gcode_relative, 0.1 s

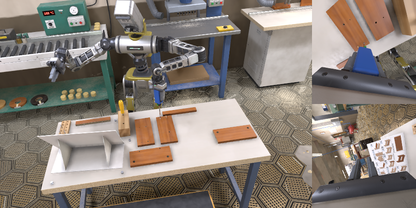R 522 -420 414, 93 0 -36, -36 3 -93, 20. L 392 194 205, 0 0 -100, -48 -88 0, 42. Base. Camera 1705 442 1194, -77 -16 -62, -15 99 -7

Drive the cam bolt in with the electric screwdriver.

T2 G91 G1 X0.0 Y0.0 Z-3.0 A0.0 B0.0 C0.0 S31.7
